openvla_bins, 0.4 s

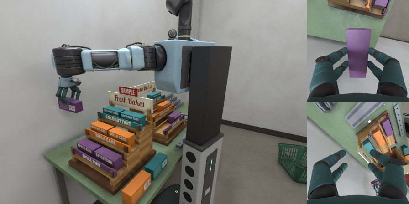R 99 -321 1248, -23 95 22, 34 29 -90, 54, tips 18 -35 131, 19 35 131, -19 34 131, -19 -35 131. L -465 -11 856, -7 93 37, -38 32 -87, 42, tips 19 29 131, 19 -29 131, -19 -29 131, -19 29 131. Base. Camera 532, 0 -95 -31

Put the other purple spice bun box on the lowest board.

128 128 128 128 128 128 123 128 128 128 128 128 128 128 128 128 128 128 128 180 91 149 127 201 165 61 128 128 128 128 128 128 128 128 128 128 128 128 128 128 128
